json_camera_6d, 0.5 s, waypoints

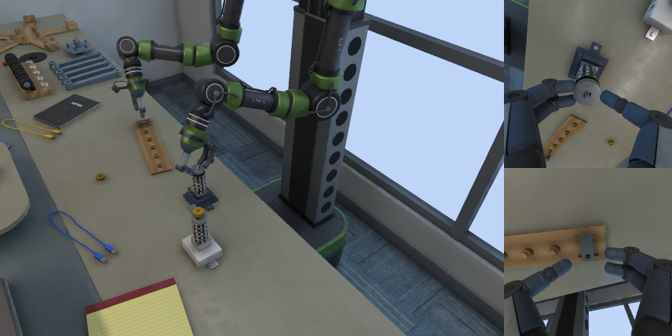R -416 -205 1504, -1 78 63, -38 -59 72, 43, tips 0 -30 129, 12 29 131, -12 29 131. L -158 7 1157, -2 78 62, -60 49 -63, 31, tips 0 24 129, 12 -24 130, -12 -23 131. Base. Camera 848, 1 -78 -63
{"right": {"position": [-0.416, -0.205, 1.504], "rotation": [-0.925, 0.229, -0.302, -0.379, -0.587, 0.715], "gripper": 0.043, "thumb": [0.000, -0.030, 0.129], "index": [0.012, 0.029, 0.131], "middle": [-0.012, 0.029, 0.131]}, "left": {"position": [-0.158, 0.007, 1.157], "rotation": [0.800, 0.385, -0.461, -0.600, 0.492, -0.631], "gripper": 0.031, "thumb": [0.000, 0.024, 0.129], "index": [0.012, -0.024, 0.130], "middle": [-0.012, -0.023, 0.131]}, "base": [0.000, 0.000, 0.000]}

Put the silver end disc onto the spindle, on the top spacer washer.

{"right": {"position": [-0.416, -0.205, 1.504], "rotation": [-0.925, 0.229, -0.302, -0.379, -0.587, 0.715], "gripper": 0.043, "thumb": [0.000, -0.030, 0.129], "index": [0.012, 0.030, 0.131], "middle": [-0.012, 0.029, 0.131]}, "left": {"position": [-0.158, 0.012, 1.161], "rotation": [0.800, 0.385, -0.461, -0.600, 0.491, -0.631], "gripper": 0.016, "thumb": [0.000, 0.020, 0.127], "index": [0.012, -0.019, 0.128], "middle": [-0.012, -0.020, 0.129]}, "base": [0.000, 0.000, 0.000]}
